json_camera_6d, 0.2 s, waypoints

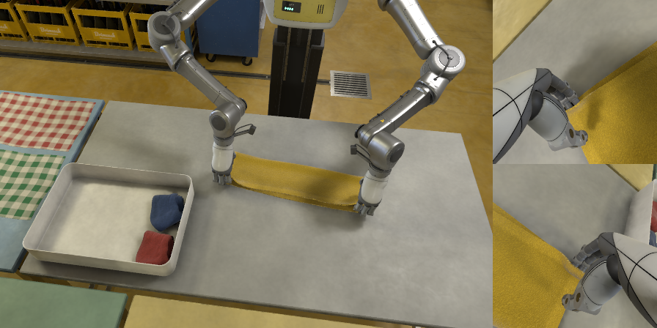R -58 23 1291, 8 29 95, -22 94 -26, 44, tips 14 20 134, 24 81 136, 6 81 135, -12 81 131. L 376 113 1224, 8 29 95, 23 -94 27, 45, tips 14 -20 134, 24 -81 136, 7 -81 135, -11 -81 132. Base. Camera 1065, 1 -62 -79
{"right": {"position": [-0.058, 0.023, 1.291], "rotation": [0.971, 0.193, -0.141, -0.225, 0.938, -0.264], "gripper": 0.044, "thumb": [0.014, 0.020, 0.134], "index": [0.024, 0.081, 0.136], "middle": [0.006, 0.081, 0.135], "ring": [-0.012, 0.081, 0.131]}, "left": {"position": [0.376, 0.113, 1.224], "rotation": [-0.971, -0.193, 0.140, 0.225, -0.938, 0.265], "gripper": 0.045, "thumb": [0.014, -0.020, 0.134], "index": [0.024, -0.081, 0.136], "middle": [0.007, -0.081, 0.135], "ring": [-0.011, -0.081, 0.132]}, "base": [0.000, 0.000, 0.000]}

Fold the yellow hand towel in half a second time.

{"right": {"position": [-0.058, 0.021, 1.286], "rotation": [0.971, 0.193, -0.141, -0.225, 0.938, -0.264], "gripper": 0.044, "thumb": [0.014, 0.021, 0.134], "index": [0.024, 0.081, 0.136], "middle": [0.006, 0.081, 0.135], "ring": [-0.012, 0.081, 0.131]}, "left": {"position": [0.376, 0.110, 1.217], "rotation": [-0.971, -0.194, 0.140, 0.225, -0.938, 0.265], "gripper": 0.044, "thumb": [0.013, -0.020, 0.134], "index": [0.024, -0.081, 0.135], "middle": [0.007, -0.081, 0.135], "ring": [-0.011, -0.081, 0.132]}, "base": [0.000, 0.000, 0.000]}
